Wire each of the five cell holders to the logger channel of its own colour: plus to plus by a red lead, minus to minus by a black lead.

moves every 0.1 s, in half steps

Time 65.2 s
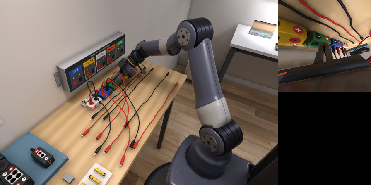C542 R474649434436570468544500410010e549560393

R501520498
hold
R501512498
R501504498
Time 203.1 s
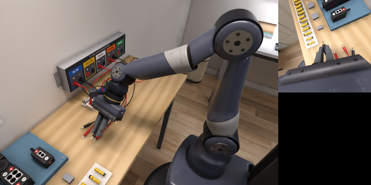C542 R470633344461579452422500563010e559541350

R505438585500538500500
R504462599500538500500
R506476604500538500500
R505484606500538500500
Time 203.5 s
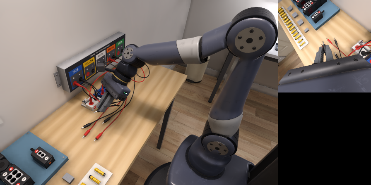C542 R471625365449579465443500583010e567540350

R506484609500538500500
R506484609500538500500
R506486609502538501500
R505486606502538501500
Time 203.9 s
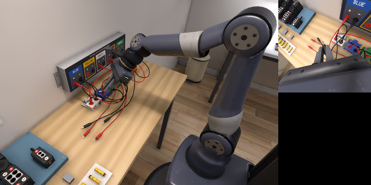C542 R472622389441578481469500595010e568540353

R505486606500538500500
R504484608501538498500
R507484607503538499500
R505484606502538501500
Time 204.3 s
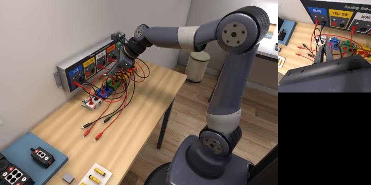C542 R473619413438579498498500600010e566541358

R505484606502538501500
R506488609500538500500
R503496605500540500500
R498520593502538501500
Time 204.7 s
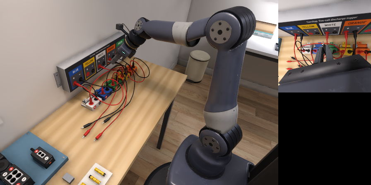C542 R474618436441579516527501596010e562543365

R493544578502538501500
R488558550502532501500
R483558522501524498500
R479540509501514498500
